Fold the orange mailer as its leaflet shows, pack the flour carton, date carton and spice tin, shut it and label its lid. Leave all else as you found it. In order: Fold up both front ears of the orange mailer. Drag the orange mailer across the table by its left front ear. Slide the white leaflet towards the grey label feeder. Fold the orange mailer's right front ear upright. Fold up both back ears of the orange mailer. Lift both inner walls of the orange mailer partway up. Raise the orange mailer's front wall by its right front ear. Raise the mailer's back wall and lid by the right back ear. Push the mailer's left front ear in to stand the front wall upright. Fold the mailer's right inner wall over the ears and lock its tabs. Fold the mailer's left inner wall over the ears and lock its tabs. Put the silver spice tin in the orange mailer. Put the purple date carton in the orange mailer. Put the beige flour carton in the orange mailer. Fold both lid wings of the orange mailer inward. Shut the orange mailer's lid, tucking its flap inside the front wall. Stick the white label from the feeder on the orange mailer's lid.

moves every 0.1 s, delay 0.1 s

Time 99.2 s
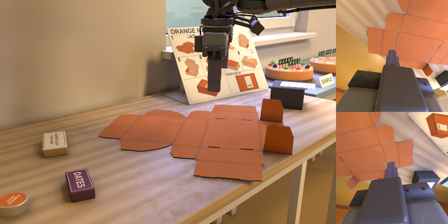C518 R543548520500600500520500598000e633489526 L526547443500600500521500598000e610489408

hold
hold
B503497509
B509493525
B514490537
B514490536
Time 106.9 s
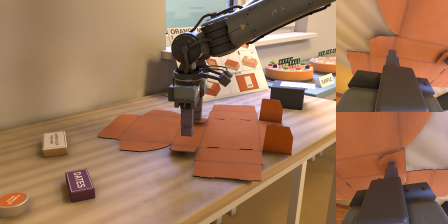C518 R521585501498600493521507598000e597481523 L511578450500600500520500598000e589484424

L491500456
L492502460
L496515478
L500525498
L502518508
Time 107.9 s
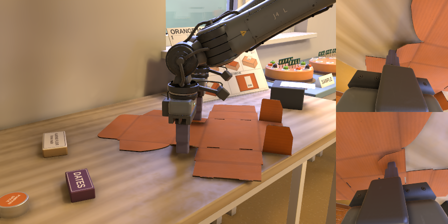C518 R521585501498600494521507598000e597481524 L508580436500600499520501598000e587485418

L506486523
L506491526
L508498530
L507499527501500500500
L506501527502500500500
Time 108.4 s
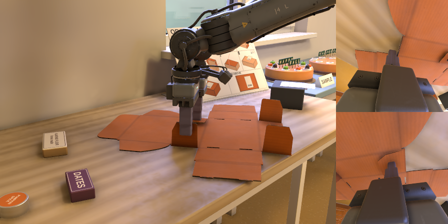C518 R521585501498600493521507598000e597481523 L511575448500600500520500598000e590485421

L506503526502500500500
L506509523503500499500
L505515520504500499500
L504521517504500499500
L504523514
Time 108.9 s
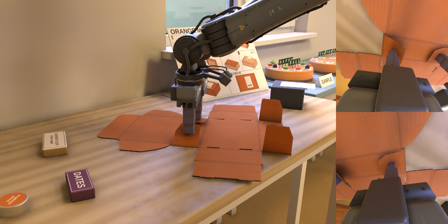C518 R521585501498600493521507598000e597481523 L514582462501600506521494598000e586482430

L502515508501500500500
R503504500 L501503502
R505488501501500499500 L502488499500500500500
R509470504502500499500 L505471495498500501500
R519462508504500499500 L514463485496500501500
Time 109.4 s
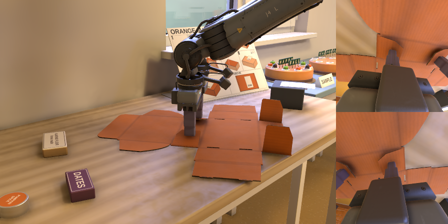C518 R523578502499600495521505598000e603484525 L514578463501600505521495598000e589484429

R531466509504500499500 L525466479496500501500
R544479508503500499500 L536479474497500500500
R549492511502500499500 L540492470498500500500
R542501525 L529501460
R532504540 L513504451
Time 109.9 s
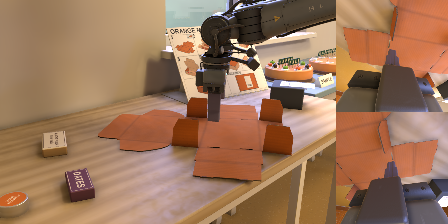C518 R542569507500600499521501598000e623489531 L530569451500600500521500598000e608489418

R524504547 L502504447
R523505548 L501505446
R523507548 L501507446
R521509548e518498509 L499509448
R516512546e510498509 L495512451
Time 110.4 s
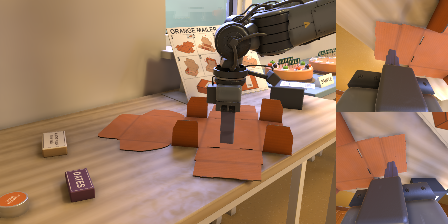C518 R555572533500600499521501598000e640489535 L532572421500600501521499598000e617489412

R511515543501500500500e503499507 L492515457
R506511527e500500504 L493510473
R503504511e500500503 L497504488
R501501503
hold
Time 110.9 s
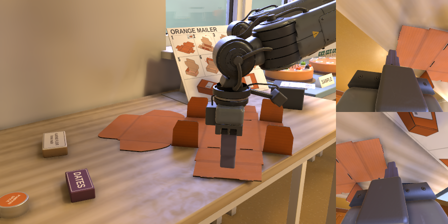C518 R560577548500600500521500598000e643488539 L530577406500600500521500598000e614489410

hold
hold
R498517498 L499517498
R496531497 L498531497
R496525498 L498525499
R498513497 L500513502
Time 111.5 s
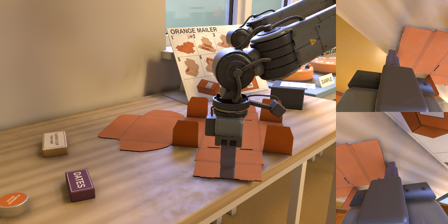C518 R559584548500600500521500598000e639489540 L529584405500600500521500598000e611489409

R500505494 L502505506
R499501490 L502501509
R499500490 L502500508
R499498495 L502498504
R500493498 L501493503
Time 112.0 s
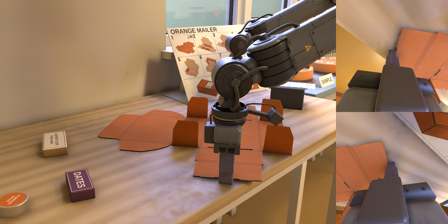C518 R558587545500600501521499598000e637489540 L530587408500600500521500598000e610489409

R499487497 L500486504
R499477494 L501477506
R498469490 L502470509
R497466486 L503467514
R496467483 L504467518
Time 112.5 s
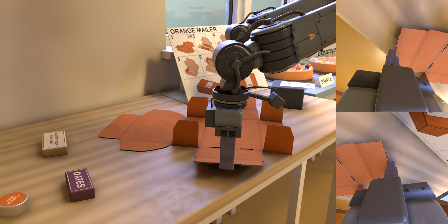C518 R557575543500600501521499598000e642489538 L530575410500600500521500598000e616489410

R495469479 L505469521
R496474481 L505474520
R501490500 L500490500
R505508522 L495508477
R506520528 L494521472
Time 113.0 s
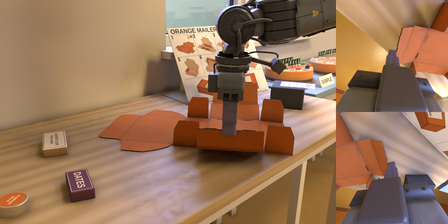C518 R556564537500600501521499598000e644488535 L531564416500600500521500598000e620489410

R505524523 L495524478
R503518514 L497517486
R501508506 L499507494
L499502498
hold
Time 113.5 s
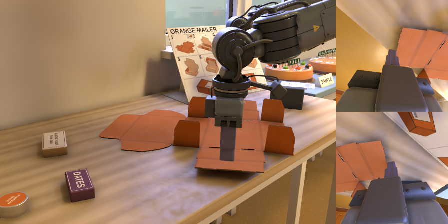C518 R558573547500600500521500598000e643489537 L529573406500600500521500598000e615489410

hold
hold
R501513500 L502512500
R502526500 L503525500
R503531500 L503530499
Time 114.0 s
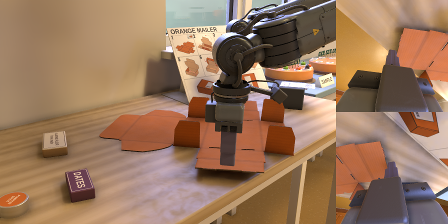C518 R559579547500600500521500598000e641489538 L530579406500600500521500598000e613489410

R502529499 L503528500
R501518494 L502517505
R499502491 L503502509
R497479486 L503479513
R497461484 L503462514
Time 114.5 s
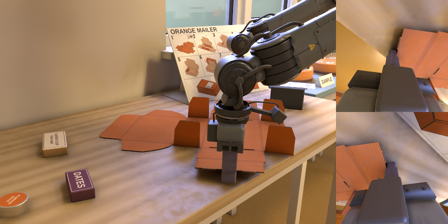C518 R559585544500600500521500598000e639489540 L531585408500600500521500598000e611489410

R496461482 L504462519
R496470481 L505470520
R496475481 L505475520
R497478482 L504479518
R498485488 L503487512
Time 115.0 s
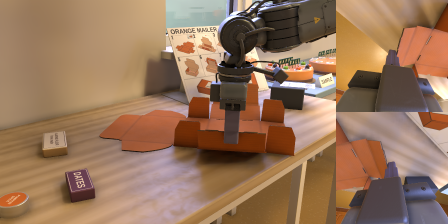C518 R557567535500600500521500598000e644488536 L533567417500600500520500598000e620489411

R499494494 L501494505
hold
hold
hold
R495486480 L504487519
